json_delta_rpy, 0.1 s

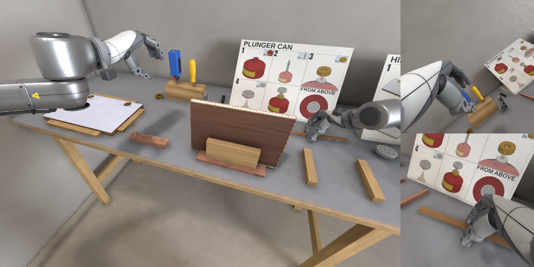R 701 -331 8, 7 37 -93, 99 -10 3, 4, tips 17 35 122, 19 64 124, 7 47 76, -11 43 68. L 642 217 265, 61 -28 -74, -68 31 -67, 47, tips 13 -19 134, 25 -83 135, 6 -83 135, -11 -83 131. Base. Camera 139 11 451, 75 10 -65, 13 -99 0

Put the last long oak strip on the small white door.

{"right": {"position": {"x": 0.0, "y": -0.4, "z": 5.1}, "grip": 0.00, "middle": {"middle_x": 0.1, "middle_y": 0.0, "middle_z": -1.3}, "ring": {"ring_x": 0.0, "ring_y": 1.0, "ring_z": 0.4}}}
